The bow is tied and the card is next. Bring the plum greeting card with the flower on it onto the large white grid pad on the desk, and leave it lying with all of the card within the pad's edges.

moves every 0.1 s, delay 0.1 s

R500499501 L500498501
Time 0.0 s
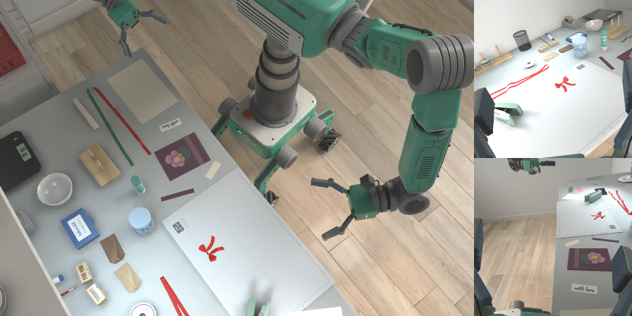C565 R434756459564507424427535441116e396713576 L543761338402514488488503599116e590676381

R500496501 L500496501
R501489501e500490499 L501489501e499491500
R501480501e500482499 L501480501e499483500
R501475501e500477499 L501474501e499477501
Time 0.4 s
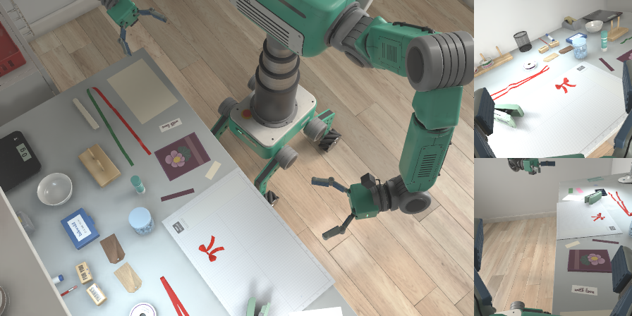C565 R434752459564507424427535441116e396709576 L542756338402514488488503599116e590672381

R500475502e500478499 L500475501e500478501
R500477501e500478499 L500476501e500479500
R500481501e499480498 L501480502e499482498
R501487501e497485496 L501487501e500487494
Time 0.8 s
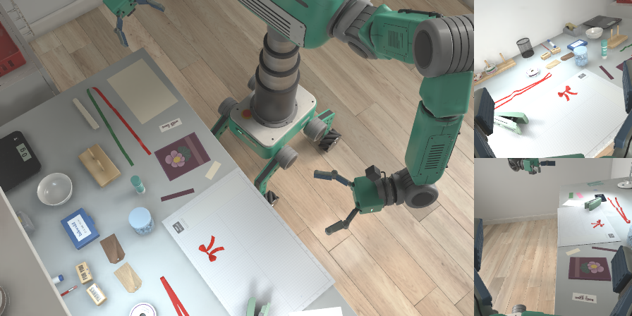C565 R434742459564507424427535441116e396700576 L543747338402514488488503599116e590663382

hold
hold
hold
hold
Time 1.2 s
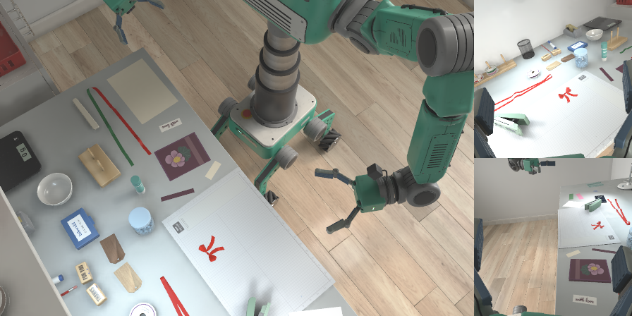C565 R434742459564507424427535441116e396699576 L543746338402514488488502599116e590661381

hold
R500498501 L489501506505498498487
L476505511510495496474
L467507514513493494500
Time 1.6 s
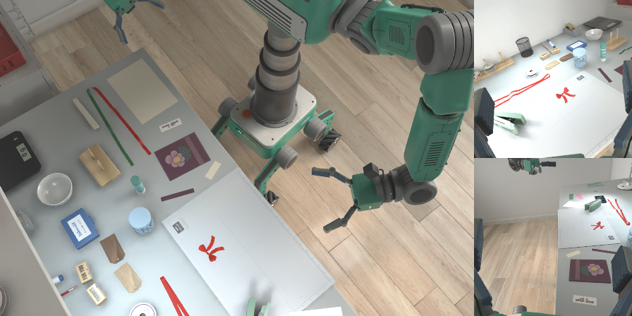C565 R434741459564507424427535441116e396698576 L536748341403519485483493598116e586660382

L465508516514492494462e468490511
L464508517514492494500e466491512
L464509517515493493466e467491513
L465509517515493493500e468492514
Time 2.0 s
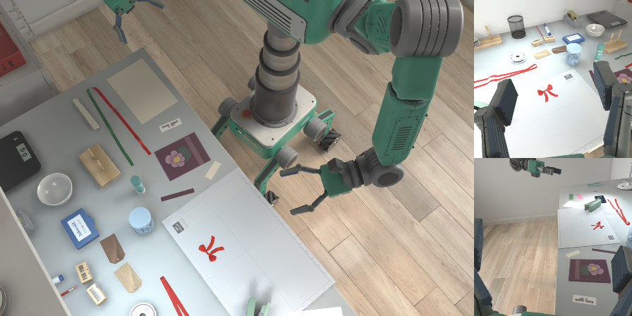C565 R434741459564507424427535441116e396698576 L522752346407531480472477593066e573655387

L465510517515492493487e468494515
L466511518515492493500e468496515
L466513519515492494486e468498514
L467515520515492494500e469500513
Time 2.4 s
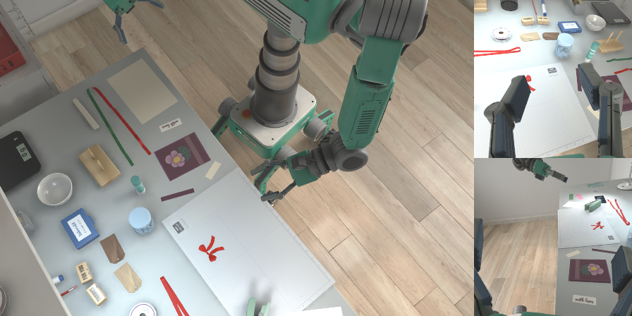C565 R434741459564507424427535441116e396698576 L506757354413544478459460582041e560653393

L468518521515493493486e469502512
L469519523515493493500e470504511
L470521524515492494486e471506510
L471522525515492494500e471509508
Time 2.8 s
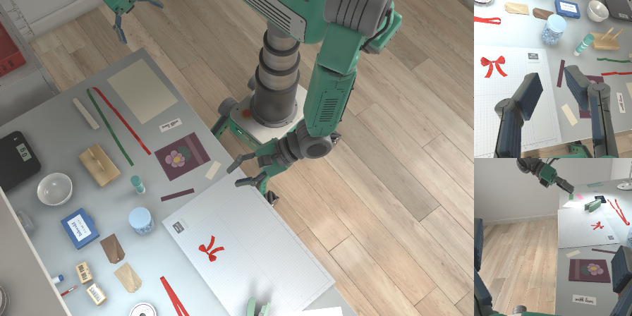C565 R433741459564507424427535441116e396698576 L490768365421559480444446563014e547655398

L471524526515493494485e472511507
L471527528515493494500e472514505
L472529529515492494500e473516503
L473530530515492494500
